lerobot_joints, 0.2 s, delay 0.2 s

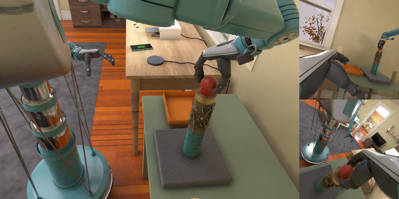R joints 87 62 -103 61 -47 83 73, 438 -428 342, 0 -1 -100, -14 99 -1, 48, tips 15 15 124, 21 78 126, 4 78 126. L joints -7 32 -45 81 -5 36 78, 273 66 156, 5 -93 -36, -93 9 -36, 96, tips 15 12 123, 21 -106 124, 4 -106 125. Torso joints 454. Base. Camera 57 -758 674, 39 66 -64, 88 -48 4
{"right_j1.pos": 87.1, "right_j2.pos": 61.6, "right_j3.pos": -102.7, "right_j4.pos": 61.0, "right_j5.pos": -47.5, "right_j6.pos": 82.6, "right_j7.pos": 73.2, "right_grip.pos": 50, "right_thumb_x.pos": 14.7, "right_thumb_y.pos": 15.1, "right_thumb_z.pos": 124.4, "right_index_x.pos": 21.4, "right_index_y.pos": 78.2, "right_index_z.pos": 125.8, "right_middle_x.pos": 4.4, "right_middle_y.pos": 78.0, "right_middle_z.pos": 125.5, "left_j1.pos": -7.3, "left_j2.pos": 32.4, "left_j3.pos": -44.7, "left_j4.pos": 81.1, "left_j5.pos": -4.6, "left_j6.pos": 35.8, "left_j7.pos": 78.0, "left_grip.pos": 100, "left_thumb_x.pos": 15.1, "left_thumb_y.pos": 11.9, "left_thumb_z.pos": 123.1, "left_index_x.pos": 21.2, "left_index_y.pos": -105.6, "left_index_z.pos": 124.3, "left_middle_x.pos": 4.1, "left_middle_y.pos": -106.1, "left_middle_z.pos": 125.3, "t1.pos": 453.7, "forward.pos": 0.0, "left.pos": 0.0, "turn_left.pos": 0.0}

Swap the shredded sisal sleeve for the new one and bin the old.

{"right_j1.pos": 89.2, "right_j2.pos": 79.5, "right_j3.pos": -104.6, "right_j4.pos": 89.1, "right_j5.pos": -58.8, "right_j6.pos": 47.5, "right_j7.pos": 123.3, "right_grip.pos": 50, "right_thumb_x.pos": 14.7, "right_thumb_y.pos": 14.5, "right_thumb_z.pos": 124.0, "right_index_x.pos": 21.4, "right_index_y.pos": 78.8, "right_index_z.pos": 125.8, "right_middle_x.pos": 4.4, "right_middle_y.pos": 78.6, "right_middle_z.pos": 125.6, "left_j1.pos": -7.3, "left_j2.pos": 32.3, "left_j3.pos": -44.7, "left_j4.pos": 81.0, "left_j5.pos": -4.6, "left_j6.pos": 35.8, "left_j7.pos": 78.1, "left_grip.pos": 100, "left_thumb_x.pos": 15.1, "left_thumb_y.pos": 11.9, "left_thumb_z.pos": 123.1, "left_index_x.pos": 21.2, "left_index_y.pos": -105.6, "left_index_z.pos": 124.3, "left_middle_x.pos": 4.1, "left_middle_y.pos": -106.1, "left_middle_z.pos": 125.3, "t1.pos": 453.7, "forward.pos": 0.0, "left.pos": 0.1, "turn_left.pos": 0.0}
